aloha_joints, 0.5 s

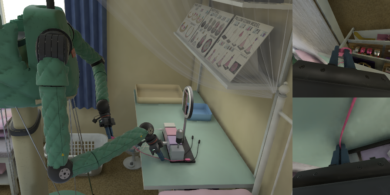R joints -3 19 -22 111 -4 -78 45, 631 -219 15, 48 -15 -87, 31 95 1, 3. L joints 38 49 -102 127 11 -37 63, 353 25 34, 18 -62 -76, 67 65 -37, 15. Torso joints 873. Base. Camera 213 -1445 959, 22 89 -40, 98 -22 5
[0.663, 0.855, -1.786, 2.212, 0.196, -0.649, 1.092, 0.14, -0.050, 0.333, -0.387, 1.931, -0.077, -1.364, 0.793, 0.02, 0.873, 0.000, 0.000, 0.000]

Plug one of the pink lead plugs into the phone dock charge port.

[0.670, 0.820, -1.754, 2.217, 0.183, -0.753, 1.130, 0.00, -0.050, 0.359, -0.360, 1.974, -0.041, -1.396, 0.774, 0.00, 0.873, 0.000, 0.000, 0.000]
